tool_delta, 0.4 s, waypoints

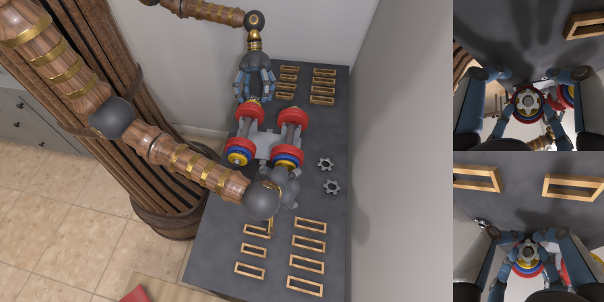R 108 749 351, 29 81 52, -59 -27 76, 40, tips 0 -27 177, 25 0 175, 6 33 178, -35 -6 178. L 49 752 734, -2 72 -69, 90 31 30, 105, tips 0 62 179, 61 0 179, 0 -62 179, -62 0 179. Base. Camera 1621, -8 84 54, 100 9 0

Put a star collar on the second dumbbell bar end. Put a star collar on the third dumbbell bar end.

R498503502481519520484t500502499i499500500m494491497r510506496 L500500500500500500501t500500500i500500500m500500500r500500500 B500500500
